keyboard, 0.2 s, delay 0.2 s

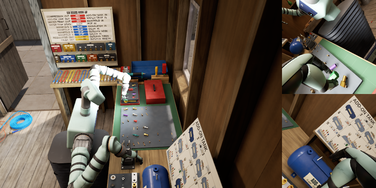R -73 999 710, 0 100 0, 100 0 6, 81, tips 13 -10 103, 18 89 104, 3 90 105. L -184 1243 1572, 1 100 -1, 9 1 100, 5, tips 13 -27 104, 13 -51 105, 5 -38 53. Base. Camera 1359, -1 60 80, 100 2 0

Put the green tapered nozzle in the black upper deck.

L> a2 w52 q2 x5
